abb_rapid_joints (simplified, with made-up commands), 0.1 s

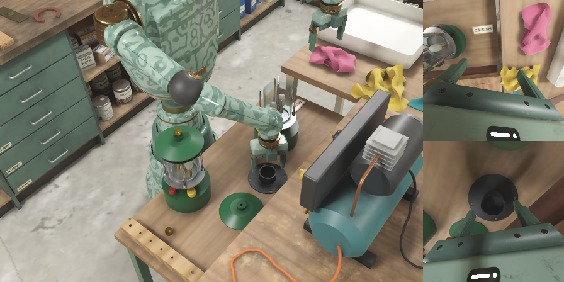R joints 85 10 -125 65 -99 61 -100, 508 -93 60, 0 1 -100, 65 76 1, 84. L joints 109 57 -107 104 127 -100 57, 461 304 309, 0 0 -100, 33 94 0, 110. Torso joints 389. Base. Camera 1049 -919 1209, -48 50 -72, 77 64 -6
T_ROB_R: MoveAbsJ [84.9,9.9,-124.8,65.2,-99.4,61.3,-100.0], v10, fine, tool0;
T_ROB_R: g_MoveTo 84.2;
T_ROB_L: MoveAbsJ [108.7,57.2,-106.7,104.3,126.8,-99.9,56.9], v10, fine, tool0;
T_ROB_L: g_MoveTo 109.5;
Set_torso [388.9];
Set_base [0.0,0.0,0.0];

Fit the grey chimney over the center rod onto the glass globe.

T_ROB_R: MoveAbsJ [84.6,9.7,-124.8,64.7,-99.4,61.3,-100.3], v20, fine, tool0;
T_ROB_L: MoveAbsJ [108.7,57.2,-106.8,104.3,126.7,-99.9,57.0], v10, fine, tool0;
Set_base [0.1,-0.1,0.0];
